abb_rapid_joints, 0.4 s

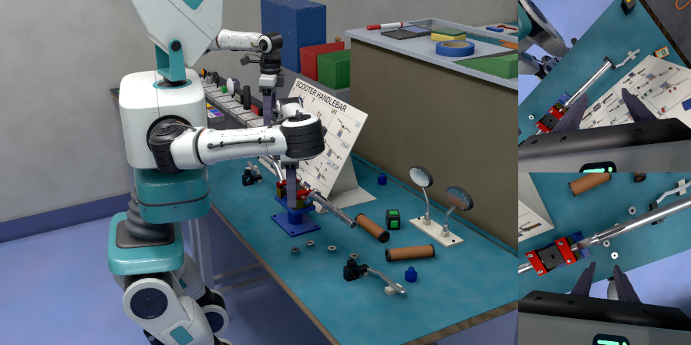R joints 101 30 -99 118 -84 82 -78, 360 -84 155, 0 0 -100, -26 -97 0, 43. L joints 124 63 -110 116 -72 97 30, 376 302 248, -4 5 -100, 35 94 3, 81. Torso joints 338. Base. Camera 40 -1574 930, 14 90 -41, 98 -17 -5
T_ROB_R: MoveAbsJ [101.0,30.1,-99.3,118.4,-83.6,82.4,-78.2], vmax, fine, tool0;
T_ROB_R: g_MoveTo 42.8;
T_ROB_L: MoveAbsJ [123.8,63.3,-109.7,116.5,-72.0,96.9,30.4], vmax, fine, tool0;
T_ROB_L: g_MoveTo 81.1;
Set_torso [337.6];
Set_base [0.0,0.0,0.0];

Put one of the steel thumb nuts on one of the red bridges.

T_ROB_R: MoveAbsJ [94.2,35.2,-104.4,121.2,-93.6,78.4,-104.3], vmax, fine, tool0;
